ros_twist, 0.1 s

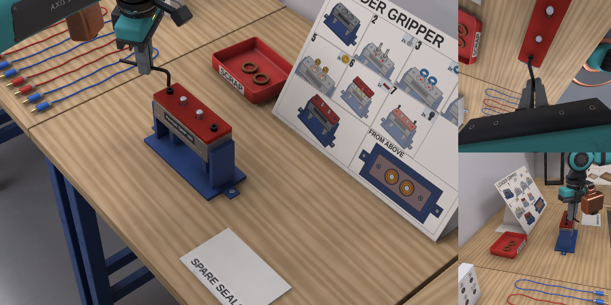R 512 154 176, 3 2 -100, -81 -59 -4, 5. Camera -18 -731 956, 45 56 -70, 77 -63 0

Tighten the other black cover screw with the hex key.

twist: {linear: {x: 0.001, y: -0.001, z: -0.024}, angular: {x: 0.00, y: 0.00, z: 0.00}}
gripper: {position: 0.000}
